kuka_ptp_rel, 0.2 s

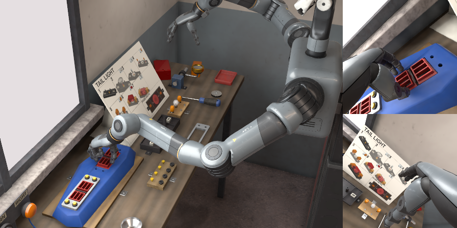R joints 59 80 -30 104 -104 83 -144, 561 -231 359, 0 0 -100, 100 0 0, 96, tips 17 -13 122, 29 106 123, 6 107 125, -18 107 121. L joints 45 43 -44 75 42 -55 31, 730 248 75, 1 0 -100, -99 10 -1, 43, tips 17 -17 124, 26 -77 125, 6 -77 125, -14 -43 56. Torso joints 704. Base. Camera 129 1464 1181, 23 -80 -56, -96 -28 1

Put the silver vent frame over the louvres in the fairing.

L: PTP_REL {A1 0.50, A2 1.08, A3 0.94, A4 2.55, A5 0.52, A6 -2.51, A7 0.51}
L: GRIP(63.6)
L: SET_thumb({thumb_x 0.0, thumb_y 11.1, thumb_z 0.0})
L: SET_index({index_x 1.1, index_y -10.3, index_z 0.0})
L: SET_middle({middle_x 0.0, middle_y -11.1, middle_z 0.0})
L: SET_ring({ring_x -0.2, ring_y 0.6, ring_z 4.6})
